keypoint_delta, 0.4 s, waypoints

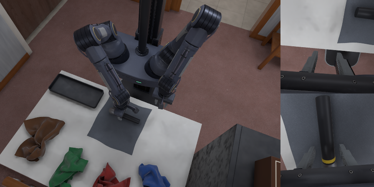R -54 1101 450, 0 100 0, -38 0 -92, 57. L 164 1018 481, 0 100 0, -93 0 36, 44. Base. Camera 1940, 4 88 47, 100 -5 0

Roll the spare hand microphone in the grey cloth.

R499471501500500501500500501 L500500500500500500500500500 B500500500
